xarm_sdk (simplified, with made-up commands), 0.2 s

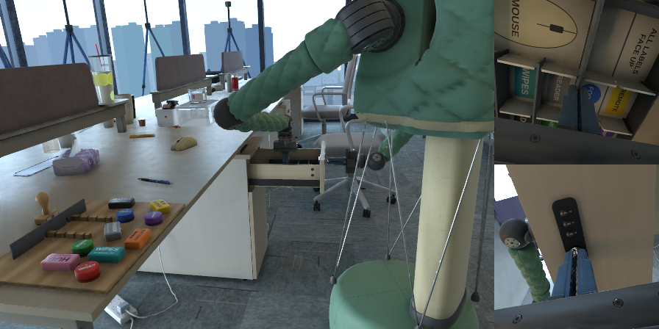R 450 -250 605, 87 49 0, 0 0 -100, 4. L 641 -153 581, 0 0 -100, 87 48 0, 2. Base. Camera -412 1295 1140, 64 -71 -29, -75 -66 -5
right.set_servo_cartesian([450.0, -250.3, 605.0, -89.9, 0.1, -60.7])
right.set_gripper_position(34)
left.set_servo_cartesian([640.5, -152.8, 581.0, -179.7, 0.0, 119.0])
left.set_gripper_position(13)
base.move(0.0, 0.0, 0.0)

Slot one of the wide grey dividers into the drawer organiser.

right.set_servo_cartesian([449.7, -251.8, 604.4, -89.9, 0.1, -60.9])
right.set_gripper_position(1)
left.set_servo_cartesian([641.2, -153.4, 565.5, -179.8, 0.0, 119.0])
left.set_gripper_position(0)
base.move(0.0, 0.1, 0.0)
